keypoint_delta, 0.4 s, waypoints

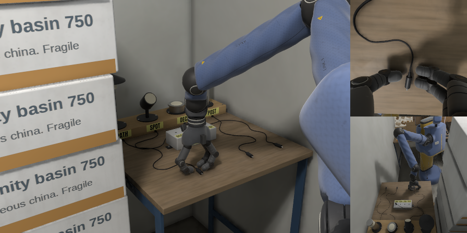R 62 666 1167, 0 100 -1, 85 0 52, 27, tips 0 -26 159, 15 24 160, -15 24 160. Base. Camera 671, -1 37 93, 100 2 0

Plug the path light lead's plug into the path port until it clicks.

R500506500500499501500499501t500499500i500500501m500500500 B500500500
